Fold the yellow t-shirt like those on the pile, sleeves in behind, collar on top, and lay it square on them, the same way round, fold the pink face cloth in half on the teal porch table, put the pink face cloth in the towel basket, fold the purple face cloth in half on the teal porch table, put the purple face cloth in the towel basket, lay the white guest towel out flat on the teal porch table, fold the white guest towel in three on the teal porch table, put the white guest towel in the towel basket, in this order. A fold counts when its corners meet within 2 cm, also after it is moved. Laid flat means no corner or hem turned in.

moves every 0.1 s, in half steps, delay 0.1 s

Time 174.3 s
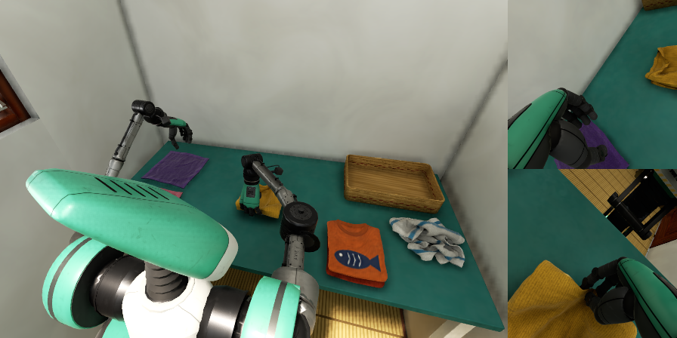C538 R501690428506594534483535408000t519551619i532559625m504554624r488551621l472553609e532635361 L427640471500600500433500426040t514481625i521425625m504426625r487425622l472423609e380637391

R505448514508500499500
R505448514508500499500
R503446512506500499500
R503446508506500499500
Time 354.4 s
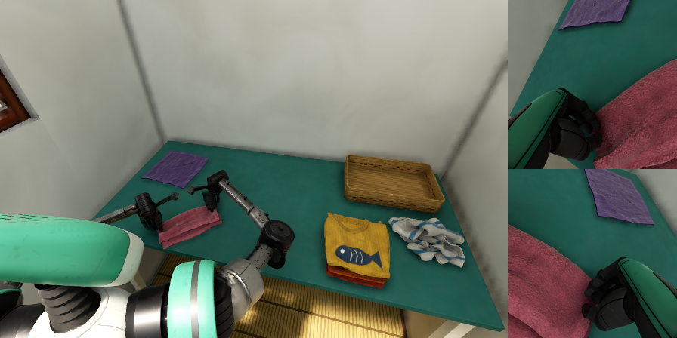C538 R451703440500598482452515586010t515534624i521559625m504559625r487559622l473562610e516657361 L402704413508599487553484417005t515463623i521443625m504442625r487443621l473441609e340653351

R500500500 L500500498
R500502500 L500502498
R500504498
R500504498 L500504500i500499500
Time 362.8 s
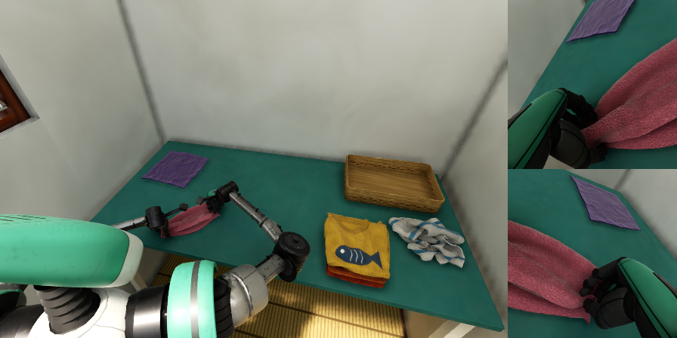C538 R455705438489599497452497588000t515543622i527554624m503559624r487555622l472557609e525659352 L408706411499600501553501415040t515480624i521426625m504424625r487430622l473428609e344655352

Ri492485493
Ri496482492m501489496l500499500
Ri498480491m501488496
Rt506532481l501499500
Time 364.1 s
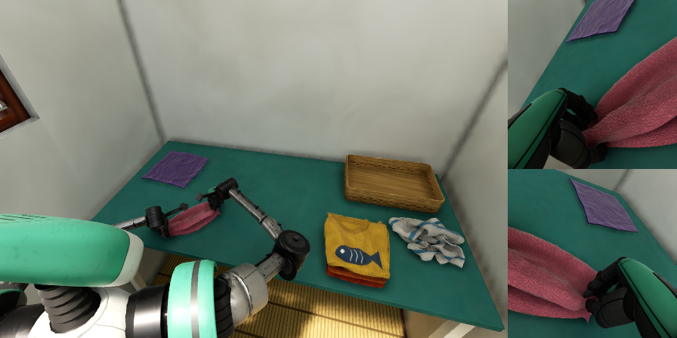C538 R455700438489599496452498588000t514543622i522555625m504559625r487552622l472554609e525658353 L408706411499600501553501415039t515480624i521426625m504424625r487430622l473428609e344655352

R500468502
R498472502m500486494r500499500l500499500
R500478502
R500484502
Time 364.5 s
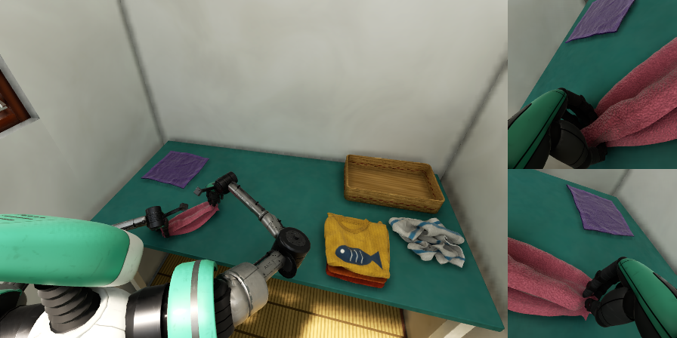C538 R455694439489599496452498588000t513544622i523555625m503559625r487551622l472553609e525656354 L408706411499600501553501415039t515480624i521426625m504424625r487430622l473428609e344655352

R500488502i497478489
Rt507535479
R500498500
hold
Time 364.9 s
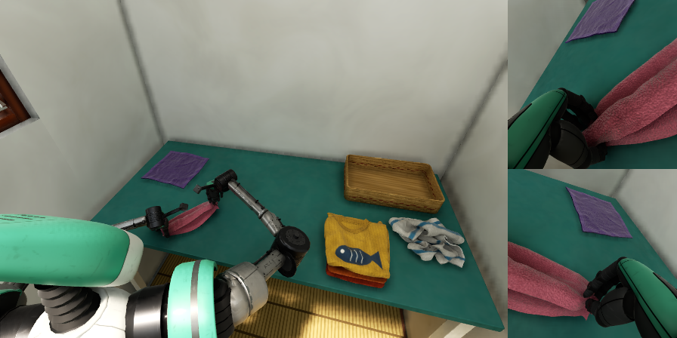C538 R455693439489599496452498588000t513544622i521556625m502559625r487551622l472553609e525656354 L408706411499600501553501415039t515480624i521426625m504424625r487430622l473428609e344655352

hold
Lt500498500
L500504500t500491499i500505500m500502500
Lt501484497i500508499m500504500
L500504500t501483496i500510499m500505500r500501500l500501500
Li500509499m500505500r500503500l500503500
L500504500t500497500r500505500l500504500
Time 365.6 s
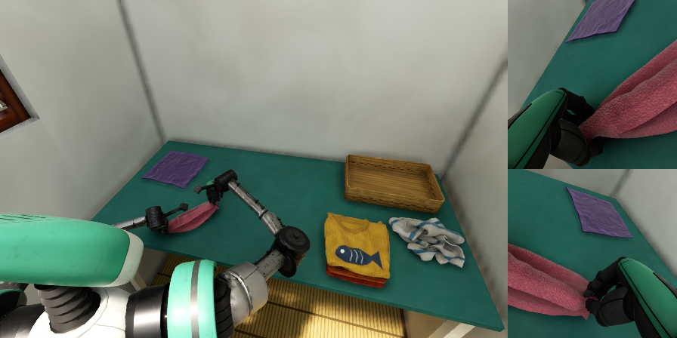C538 R455693439489599496452498588000t513544622i521556625m502559625r487551622l472553609e525656354 L408706411499600501553501415016t516463621i521433624m504430624r487431622l472429609e344655352

Lt499502501i500503499m500502500l500504500
L500504500t499504502i500502500r500504500l500504500
Lt499504501
L500504500
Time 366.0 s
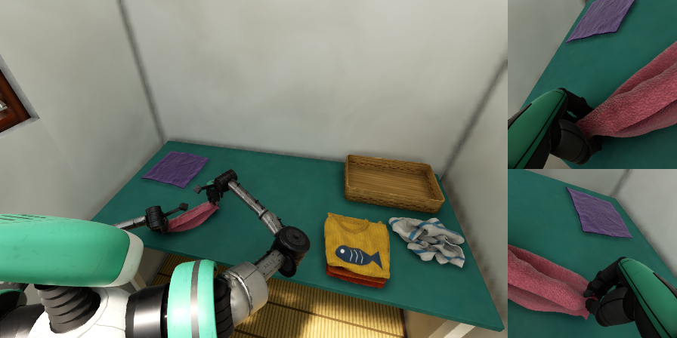C538 R455693439489599496452498588000t513544622i521556625m502559625r487551622l472553609e525656354 L407706411499600501553501415018t515467623i521435625m504432624r487436622l472434609e344655352

Lt500498500i500503500m500501501r500501500l500501500
L500506500t501491498i500506499m500503500
Lt502483494i500510497m500505499r500501500l500501500
L500504500t503477491i500514496m500507498r500502500l500502500
L500504500t502478490i500515495m500507498r500502500
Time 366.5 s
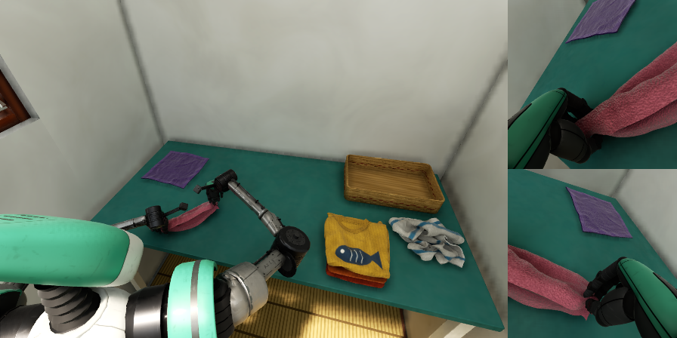C538 R455693439489599496452498588000t513544622i521556625m502559625r487551622l472553609e525656354 L407706412499600501553501415009t516460621i521437624m504436624r487437622l472435609e344655352

R500498500 Lt502478489i499516495m500506498r500502500l500502500
L498504500t503475487i499518494m500507498r500502500l500502500
Lt503474486i499519493m500507498r500502500l500502500
L498506502t504472485i499521493m501508498r500502500l500502500
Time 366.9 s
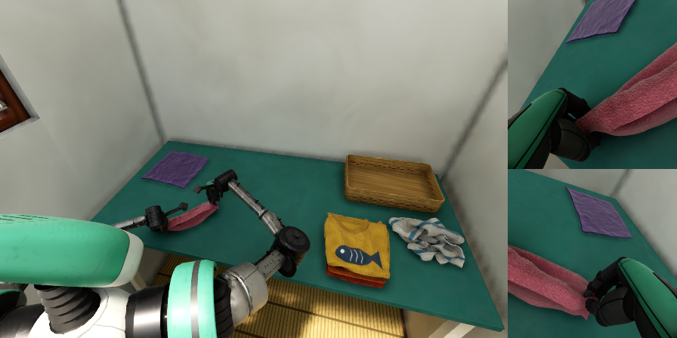C538 R455693439489599496452498588000t513544622i521556625m502559625r487551622l472553609e525656354 L407706412499600501552501415005t516459621i520439625m504439624r487441622l472439609e344655352

L498504502t504470483i499522492m501509497r500502500l500502500
L498504502t504469483r500502500
Lt504468482i500523491m500509497r500502500l500502500
Lr500502500
Lt505467481m500510496l500502500
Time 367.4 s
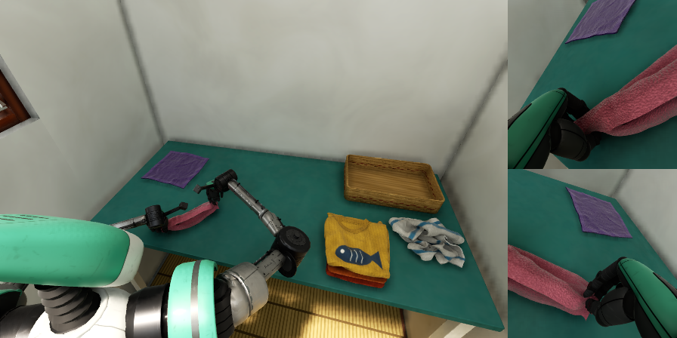C538 R455693439489599496452498588000t513544622i521556625m502559625r487551622l472553609e525656354 L407706412500600501552501415004t515459622i517439625m504440624r487443622l472441609e344655352

Li503524490r500501500
L496504500r500501500
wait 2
L498504500
L498498500
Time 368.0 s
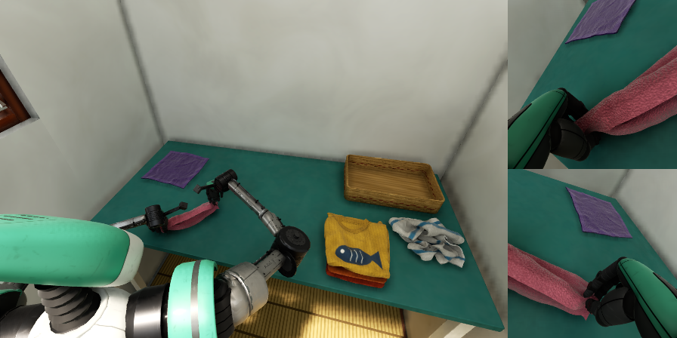C538 R455693439489599496452498588000t513544622i521556625m502559625r487551622l472553609e525656354 L407706412500600501552501415004t515459622i516439625m503441624r487445622l472442609e344655352

R500498502 L498492500
R500496502 L500484502l500501500
R500492504 L500474504
R502488504 L502466504
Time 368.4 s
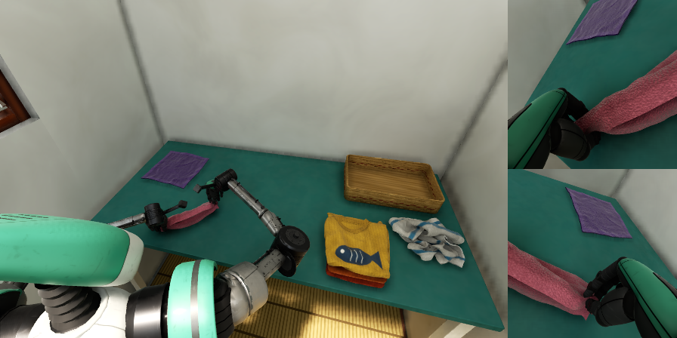C538 R455692439489599496452498588000t513544622i521556625m502559625r487551622l472553609e525656355 L407703413499600501553501415004t515458622i516438625m503441624r487445622l472443609e344654352

R504486504 L502462504
R503486506 L503460506
R503484508 L503460508t506467481
R503480510 L503462510r500501500
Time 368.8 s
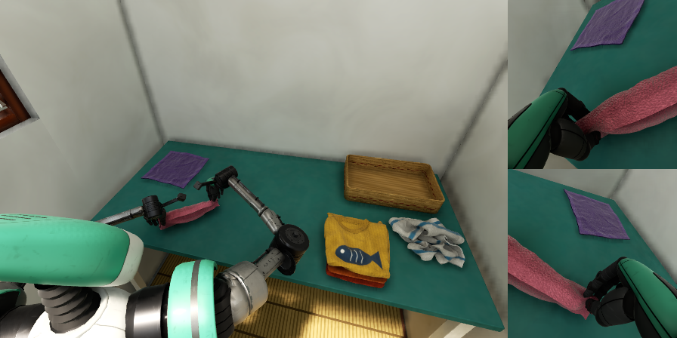C538 R456688441489599496452498588000t513544622i521556625m502559625r487551622l472553609e524655356 L408694415500600501553501415004t515458622i516438625m503441624r487445622l472443609e344651353

R501480510 L503462508i504525490m501510496
R501482508 L501466508e503478506
R501486506 L501472506
R502488504 L501478506
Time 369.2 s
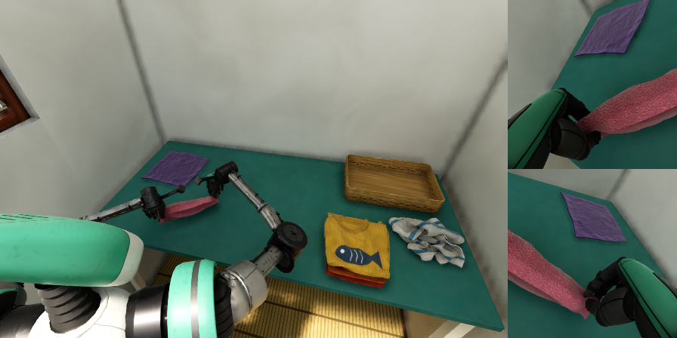C538 R456685443489599496452498588000t513544622i521556625m502559625r487551622l472553609e523653357 L408687416499600501553501415004t515458622i516438625m503441624r487446622l472443609e345647355

R502492502 L502484504
R502496502500500498500
hold
hold
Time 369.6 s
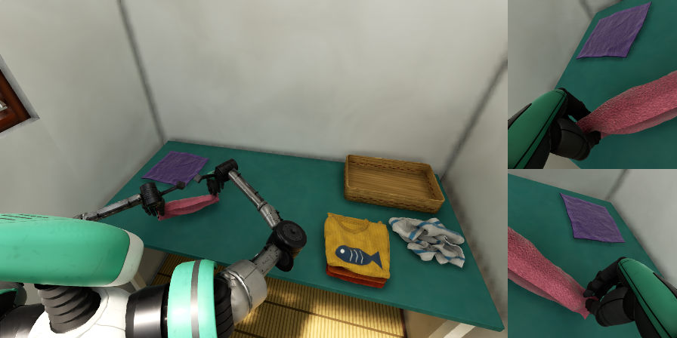C538 R456684443490599496452498588000t513544622i521556625m502559625r487551622l472553609e523653357 L408686417499600501553501415004t515458622i516438625m503441624r487446622l472443609e346646355

L500498498
R500498500 L500498500
R498494504502502502500 L497494506502500500500
R497488508 L495488512504502500500
R495482514504504502500 L492482519506504503500
R492478517508506503500 L489478527508504503500
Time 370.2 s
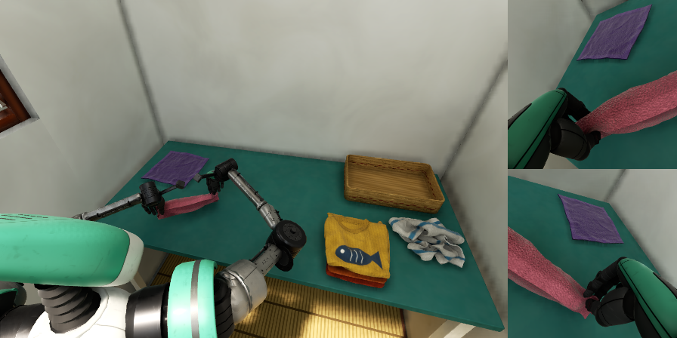C538 R456683445489599497453497588000t513544622i521556625m502559625r487551622l472553609e522653358 L407684419499600502552503414004t515458622i516438625m503441624r487446622l472443609e346645355

R490472521510506503500 L487472535508506503500
R490468525510506503500 L482468539510508505500t506467481
R489466527512508505500 L482466541512508505500
R489468527512508505500 L482466541512506505500
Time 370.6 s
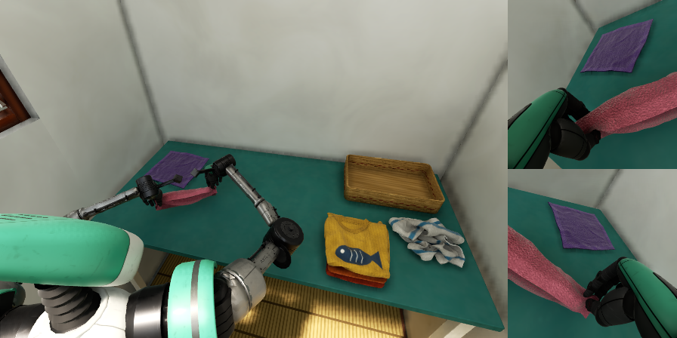C538 R453677450486599505458490590000t513544622i521556625m502559626r487551622l472553609e520652360 L404678427496600509547510412003t515458622i516438625m503441624r487446622l472443609e345642355

R489466529512508505500 L482464541512506505500m501511496l500501500
R489466529512508505500 L484464541512508503500e494478501
R489468527512508503500e489488511 L482466539512508503500i504526489r500501500
R490468525510508503500 L482468539510508505500t505467481i504527489
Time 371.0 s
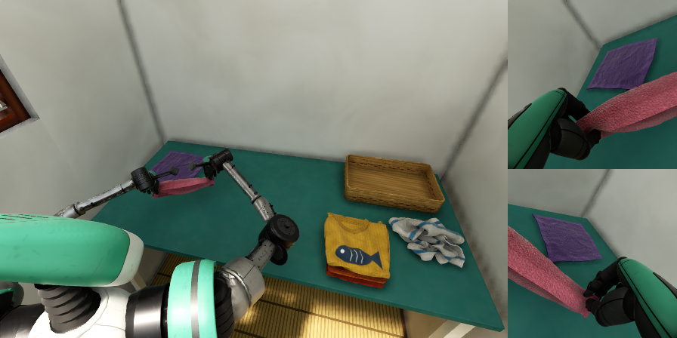C538 R451670456483598514464481591000t512544622i521556625m502559626r487551622l472553609e517650363 L400671436494598517542518411003t515458622i516438625m503441625r487446622l472444609e344638356

R490470523510508505500 L485470535510506505500
R492476519508506505500 L489474529508506503500m501511495
R495482516506504503500 L492480523508504503500
R497486510506504501500 L493486515
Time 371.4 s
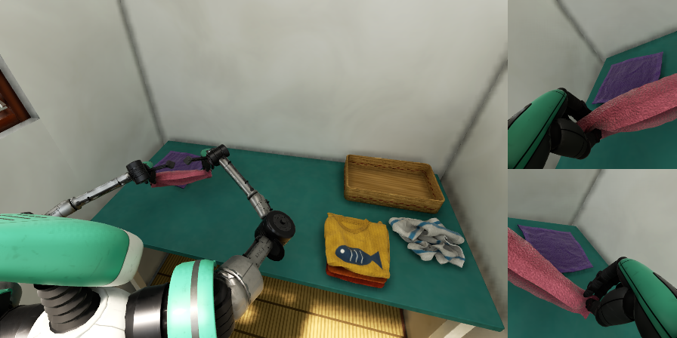C538 R449663462481596521469474591000t512544622i521556625m502559626r487551622l472553609e514649364 L397664444491597524536526410003t517457622i518437626m503441625r487446622l472444609e344635356

R498492504 L495494506502502500500
hold
R500500500
R500500500 L500500500
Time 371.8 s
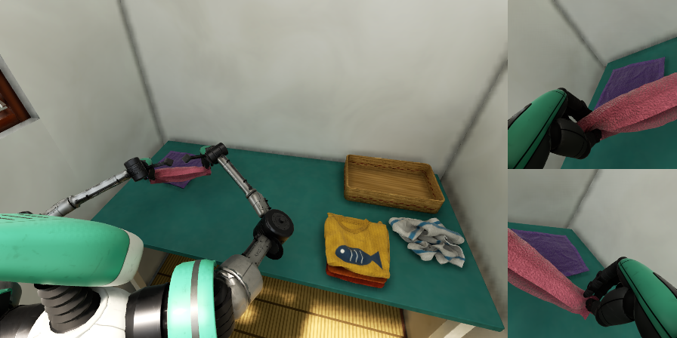C538 R448663463481596523470472591000t512544622i521556625m502559626r487551622l472553609e514649365 L396663445491596525536526410002t517457622i518437626m503441625r487446622l472444609e344635356

L500498500
R500496500
Re502506504 L500496498e498504504
R500496498e503514508 Le497510508
Re503520510 L500498500e497518510
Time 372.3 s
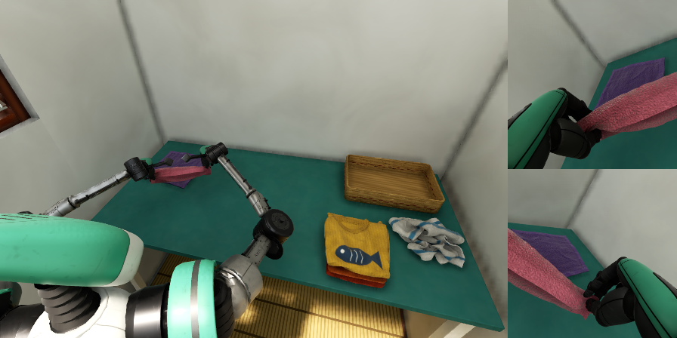C538 R448662462481596523470473591000t512544622i521556625m502559626r487551622l472553609e514650366 L397663445491596525536526410002t517457622i518437626m503441625r487446622l472444609e343636356

Re503522512 Le497520512
Re503526514 Le497524514
R500496498e503530516 Le497526516
Re500530518 Le497528516
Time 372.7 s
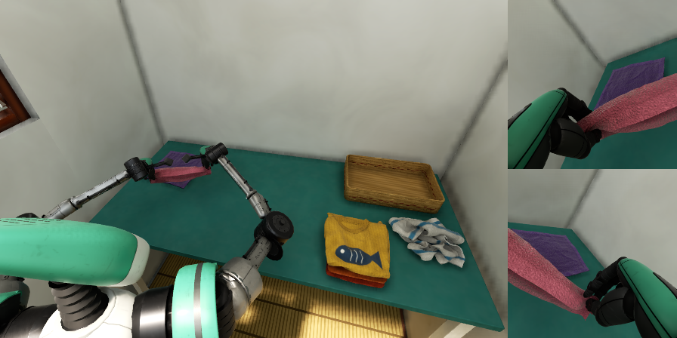C538 R448662462481596523470473591000t512544622i521556625m502559626r487551622l472553609e515656368 L397663445491596525536526410002t517457622i518437626m503441625r487446622l472444609e343641359

Re500532520 Le499530516
Re498532520 Le498530518
Re498532522 Le498528518
R500498500e498532522 Le500528518
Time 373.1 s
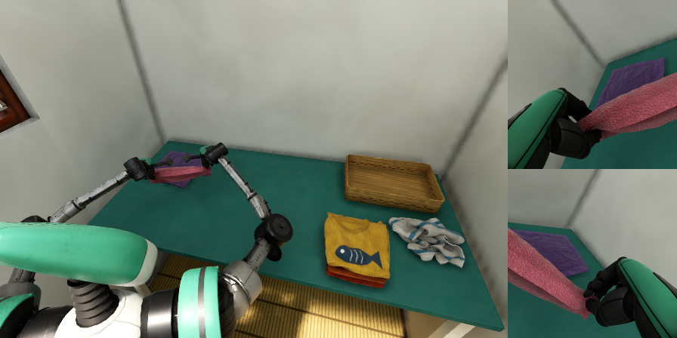C538 R448662462481596523470472591000t512544622i521556625m502559626r487551622l472553609e515663373 L396663445491596525536526410002t517457622i518437626m503441625r487446622l472444609e342648363

Re496530520 L500498500e501528516
R500498500e497524516 Le501522514
Re497520514 L500498498e501518510
R500500498 L500502498e501516508
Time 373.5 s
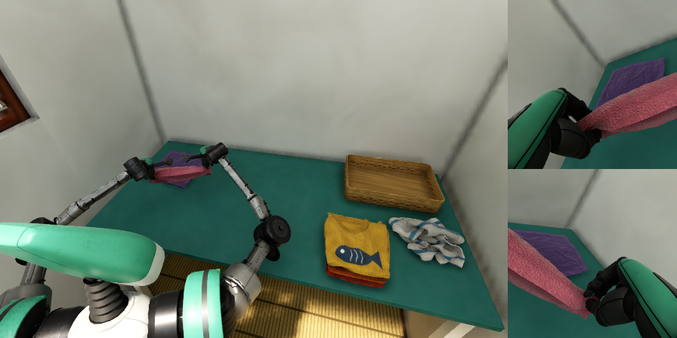C538 R448662463481596523470472591000t512544622i521556625m502559626r487551622l472553609e514669377 L396663445491596525536526410002t517457622i518437626m503441625r487446622l472444609e342653366

R500502500 Le501510506
hold
R500502498
hold
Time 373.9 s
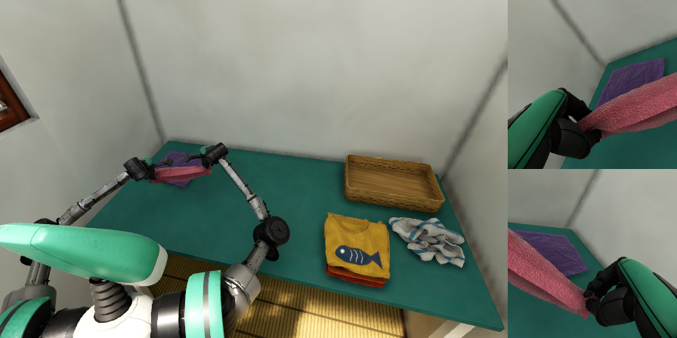C538 R448662463481596523470472591000t512544622i521556625m502559626r487551622l472553609e514670378 L397663445491596525536526410002t517457622i518437626m503441625r487446622l472444609e342654367

hold
hold
hold
hold
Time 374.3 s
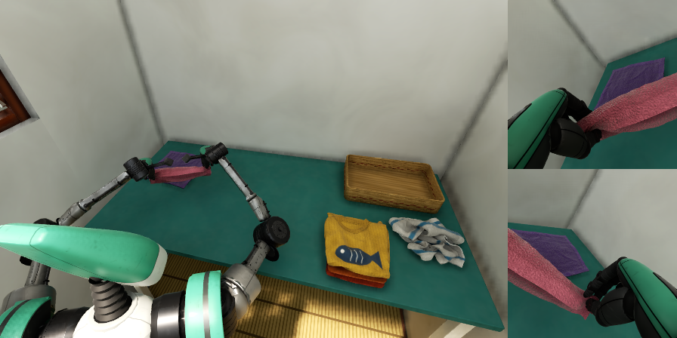C538 R448662462481596523470472591000t512544622i521556625m502559626r487551622l472553609e514670377 L397663445491596525536527410002t517457622i518437626m503441625r487446622l472444609e342654367

hold
hold
hold
hold
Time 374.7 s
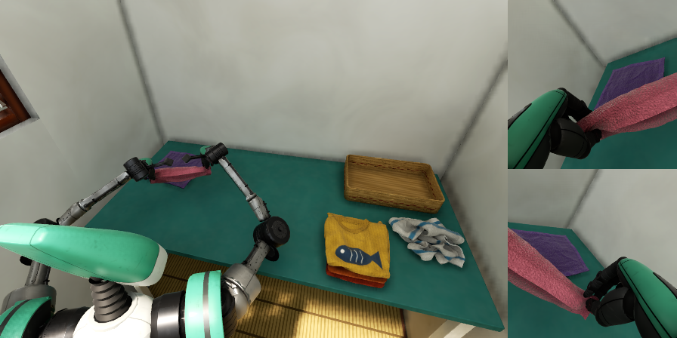C538 R448662463481596523470472591000t512544622i521556625m502559626r487551622l472553609e514670377 L397663445491596525536527410002t517457622i518437626m503441625r487446622l472444609e342654367

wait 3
B501496497
B504489492
B507481485
B510472478
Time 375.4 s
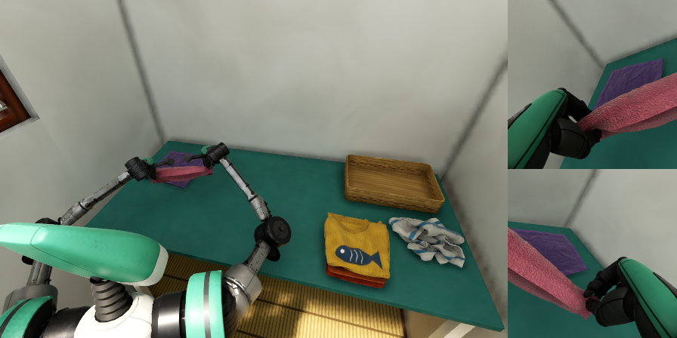C538 R456662464482596523472472592000t512544622i521556625m502560626r487551622l472553609e520670378 L404663447492596526534527410002t517457622i518437626m503441625r487446622l472444609e348654371

Lt504467480 B512464471
Ll501501500 B515457466
R504500500 B517452462
B518446458
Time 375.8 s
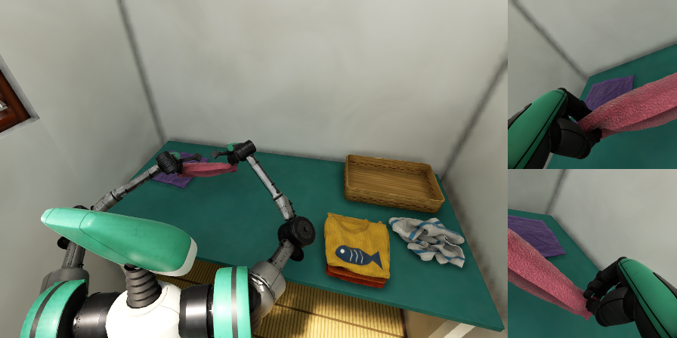C538 R486662468484596525480472594000t512544622i521556625m502560626r487551622l472553609e546670376 L432663456494596526526527407002t518457622i518437626m503442625r487446622l472445609e374654386

B519441454
B520437450
Lr500501500 B521435448
B521433447
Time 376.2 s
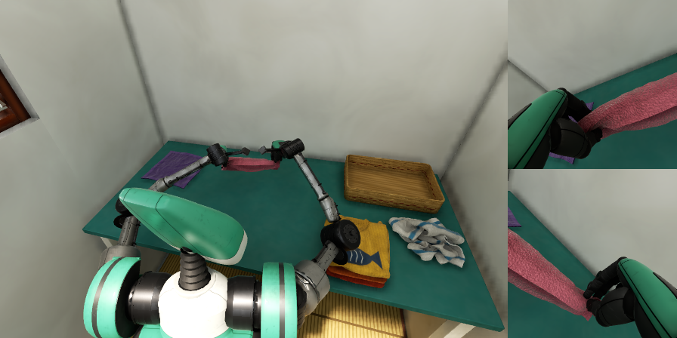C538 R537663469487596526493473596000t512544622i521556625m502560626r487551622l472553609e584670369 L482663465498596526512526404002t519457622i518437626m503442625r487447622l473445609e416654404

B522433447
Li501528488 B521434448
B521436450
B520439452
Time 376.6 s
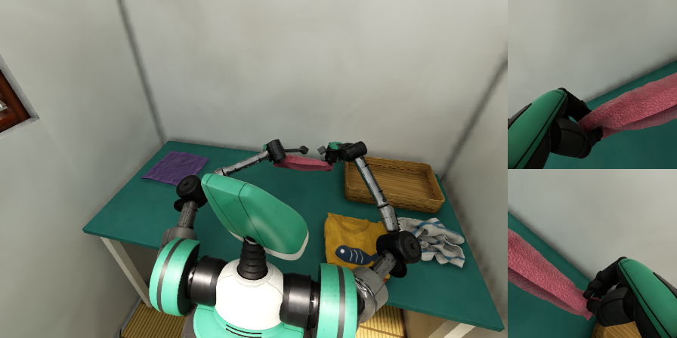C538 R593663462491596528508473596000t511544622i521556625m502560626r487551622l472553609e623670356 L538664466502596526497526404001t521456622i521437626m503445624r487447622l473445609e463654417

Rm502485493 B519443455
Lt499467480 B517448459
B515454464
Li496529488 B513461469
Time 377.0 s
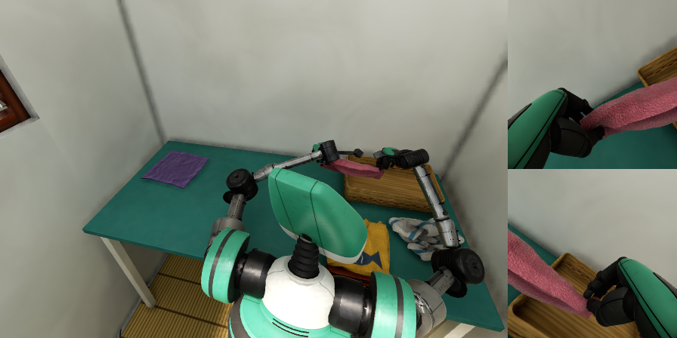C538 R638663449495596529521473594000t511544622i521556625m503560626r487551622l472553609e653670341 L585664461505596526485526405000t523456622i523437626m504448622r487447622l473445609e501654421

Lm501504498l500501500 B511468475
L494498499r500501500 B509476481
Lt498467480 B506485487
B503493494
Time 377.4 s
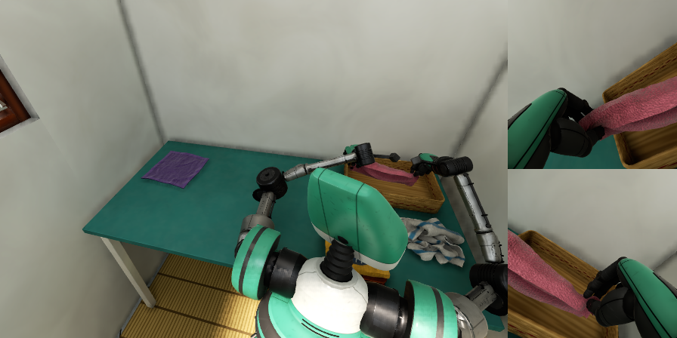C538 R662663440497596529527472592000t511544622i521556625m503560626r487551622l472553609e667670332 L609663455507596526478527406000t523456622i523437627m505449622r487448622l473446609e520654422

hold
Li497530487m500504498
hold
hold
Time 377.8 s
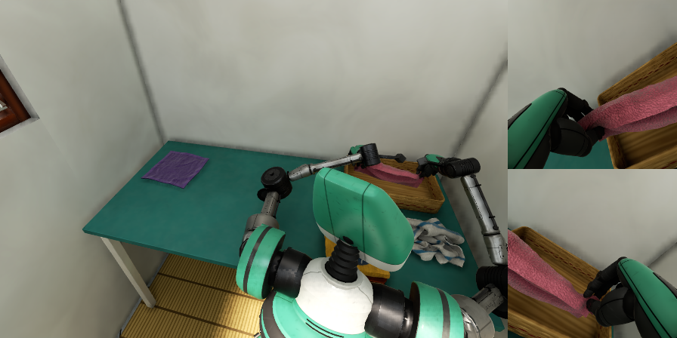C538 R662662439498596529528472592000t511544622i521556625m503560626r487551622l472553609e667670332 L610663455507596526478527406000t522455622i521437627m505449622r487448622l473446609e521654422

hold
R504502504 L504502504t500467480
R507504509 L507504509
R513508513 L515508515
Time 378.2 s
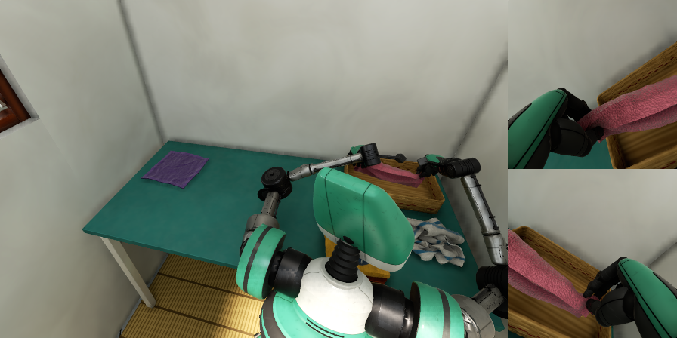C538 R663663440498596529528472592000t511544622i521556625m503560626r487551622l472553609e667670333 L611664455507596526478527406000t521455622i520436627m504449622r487448622l473446609e521655422

R518512518 L520512520
R522516524 L526516522l500501500
R526518528 L528520527498500500500m500505498
R528520529498502500500 L530522527
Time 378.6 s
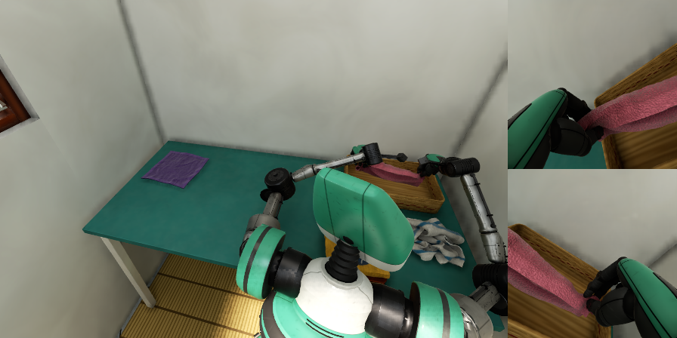C538 R667666444497596529528473592000t511544622i521556625m503560626r487551622l472553609e665671336 L615667460507597525477526406000t521455622i520436627m504449622r487448622l473447609e526656420

R526522526 L528524527r500501500
R524526524 L526526524i500531487
R522530524500500500500 L522530524500500500500
R518534522498500502500 L518534522498500500500i500531487
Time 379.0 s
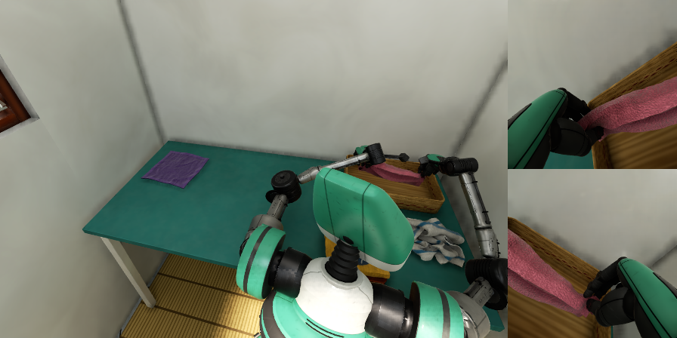C538 R673672450497596528528474592000t511544622i521556625m503560626r487551622l472553609e663671340 L621672466507597524477525406000t521455622i519436627m504450622r487449622l473447609e531658419

R514538519 L514538519496502502500t500466479
R511540515498502500500 L511540517
R509542515496502500500 L509542513496500500500e508510497
R507542513496500502500 L507544511496500500500
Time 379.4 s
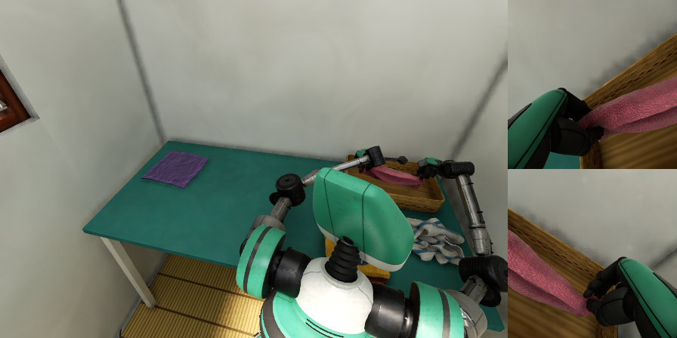C538 R676680454497597526529476593000t511544622i521556625m503560626r487551622l472553609e661673342 L624681470506597522476523406000t521455622i520436627m504450622r487449622l473447609e534661417

R505542509496500502500 L503544508496500502500
R502544500492500503500 L502544502492500503500
R498544496488500503500 L500544496488500503500
R495542489486500503500 L497542490486500503500
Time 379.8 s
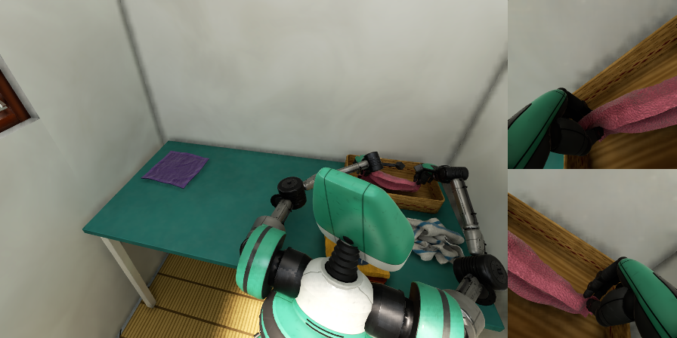C538 R677690456495598521529482594000t511544622i521556625m503560626r487551622l472553609e659675344 L625691471505599517476517404000t521455622i520436627m504450622r487449622l473447609e535664417

R495538484486500505500 L493538485486500505500
R494532481486500505500 L493532483486500505500
R495528484486500505500 L493526483488500505500
R495520486488500503500 L495520486488500503500
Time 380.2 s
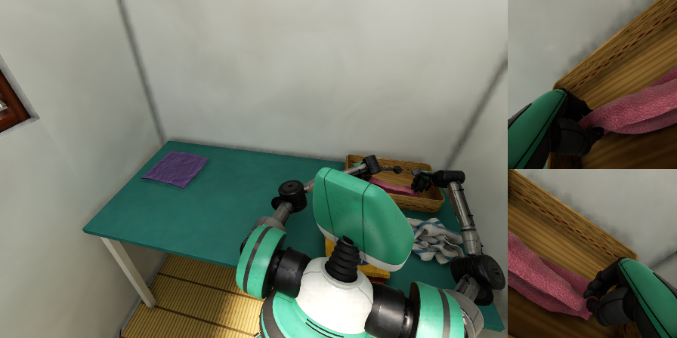C538 R676698452492599510529493595000t511544622i521556625m503560626r487551622l472553609e659676344 L624699468502600506476507403000t521456622i520437627m504450622r487449622l473447609e536667416

R495510489492500503500 L497512488490500503500
R497504492 L497504492
hold
hold
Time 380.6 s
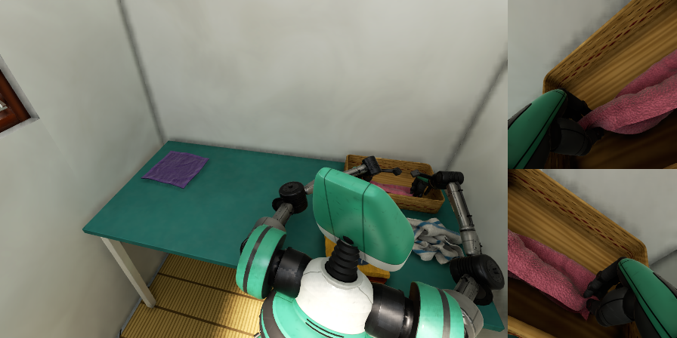C538 R675701450490599505529498596000t511544622i521556625m503560626r487551622l472553609e659677344 L623701465500600501476501403000t521456622i520437627m504450622r487449622l473447609e536668416

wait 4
L498498500
hold
L500498500
hold
R500500500
hold
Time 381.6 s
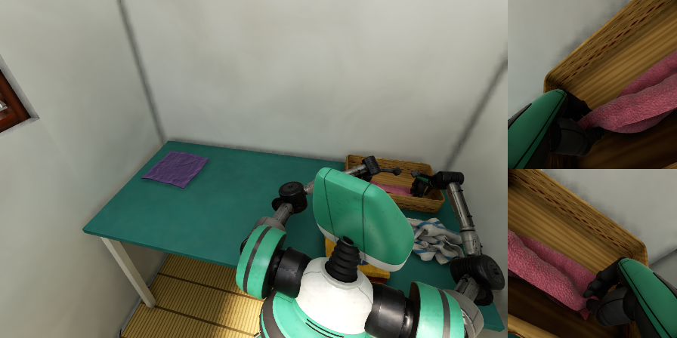C538 R675701450490599505529498596000t511544622i521556625m503560626r487551622l472553609e659677344 L623701465500600501476501403000t521456622i520437627m504450622r487449622l473447609e536668416

R498502500 L498502500
hold
R500504500 L500502500
L500502500
hold
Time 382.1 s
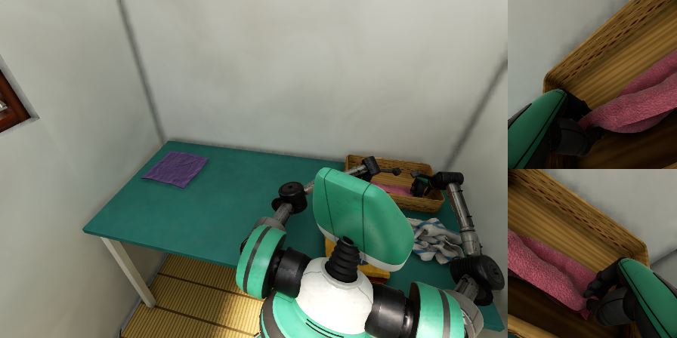C538 R675701450490599505529498596000t511544622i521556625m503560626r487551622l472553609e659677344 L623702465500600501476501403000t521456622i520437627m504450622r487449622l473447609e536668416

L500502500
R498502500 L500502500
L500504498
R500502500
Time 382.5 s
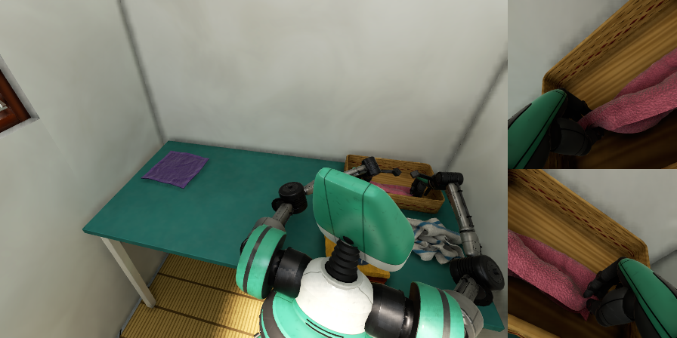C538 R675702450490599505529498596000t511544622i521556625m503560626r487551622l472553609e659677344 L623702465500600501476501403000t521456622i520437627m504450622r487449622l473447609e536668416

L500502500
R500502500 L500502500
L500504500
hold
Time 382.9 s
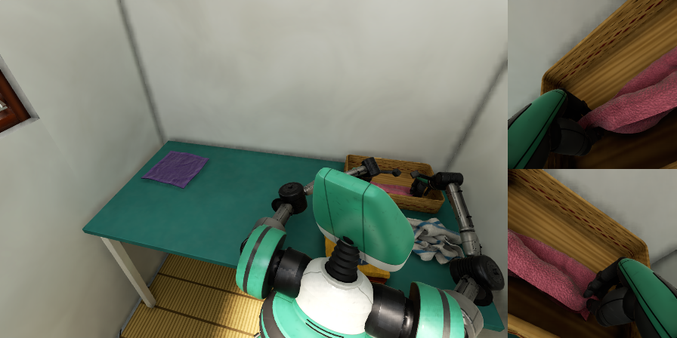C538 R675702450490599505529498596000t511544622i521555625m503560626r487551622l472553609e659677344 L623703465500600501476501403000t521456622i520437627m504450622r487449622l473447609e536669416

hold
hold
R500498500 L500496500
R500496500 L500494500
R500492502 L500490502
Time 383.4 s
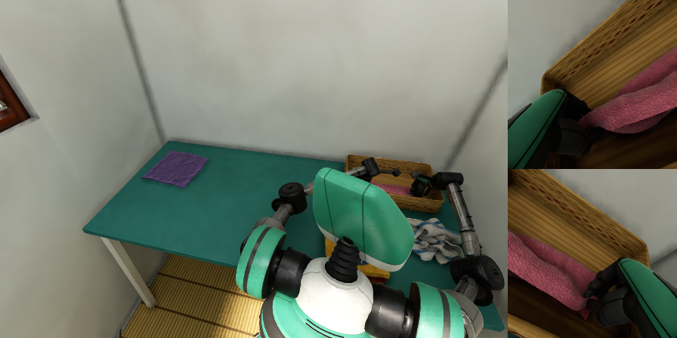C538 R675701450490599505529498596000t511544622i521556625m503560626r487551622l472553609e659677344 L623703465500600501476501403000t521456622i520437627m504450622r487449622l473447609e536668416

R502488504 L500486504
R503486510 L503486508
R503490514 L505490514
R505496516 L505496516
